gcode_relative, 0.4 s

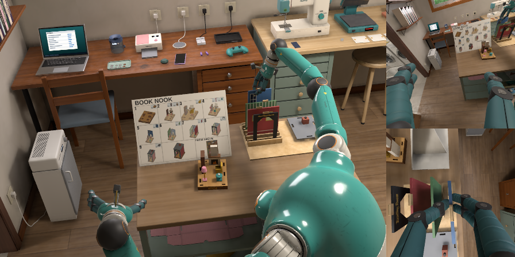R 512 -628 1075, 31 21 -93, 63 -78 3, 0, tips 0 -8 145, 12 8 147, -12 9 146. L 464 361 1271, 62 -66 -43, -78 -56 -26, 126, tips 0 75 145, 12 -74 147, -12 -74 147. Base. Camera -247 941 2152, 47 -65 -59, -83 -55 -7

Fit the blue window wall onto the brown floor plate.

T1 G91 G1 X-59.0 Y-37.1 Z23.4 A-0.5 B-0.1 C-2.7 S0.0
